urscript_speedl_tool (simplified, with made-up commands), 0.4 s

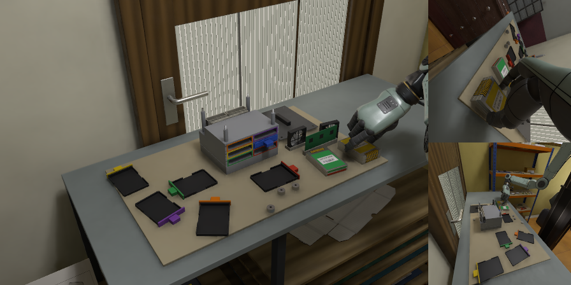R 361 614 938, -23 89 39, -88 -2 -47, 38, tips 19 17 149, 20 96 150, 8 52 81, -14 49 72. Base. Camera 654, -3 53 85, 100 6 0

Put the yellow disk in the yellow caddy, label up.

speedl(in_tool([-0.020, 0.022, -0.035, 0.00, 0.00, 0.00]), a=5)
rq_move(204)
set_thumb([0.000, 0.000, 0.000])
set_index([0.000, 0.000, 0.000])
set_middle([0.000, 0.000, -0.008])
set_ring([0.000, 0.002, -0.006])
set_base([0.000, 0.000, 0.000])
